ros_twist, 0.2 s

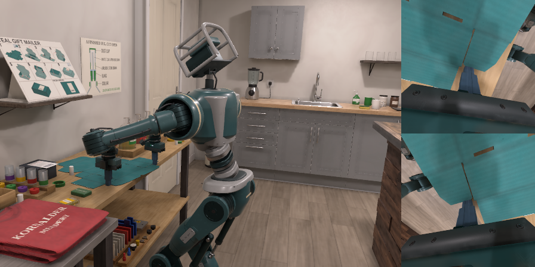R 437 -198 12, 0 -4 -100, 100 -8 0, 0. L 434 185 12, 0 3 -100, -99 -11 -1, 0. Base. Camera -606 1353 574, 43 -88 -20, -89 -45 4

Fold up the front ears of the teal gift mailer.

right_twist: {linear: {x: -0.002, y: 0.010, z: 0.051}, angular: {x: 0.00, y: 0.00, z: 0.00}}
right_gripper: {position: 0.000}
left_twist: {linear: {x: 0.001, y: 0.000, z: 0.051}, angular: {x: 0.01, y: -0.01, z: -0.04}}
left_gripper: {position: 0.000}
cmd_vel: {linear: {x: 0.000, y: 0.002}, angular: {z: 0.00}}
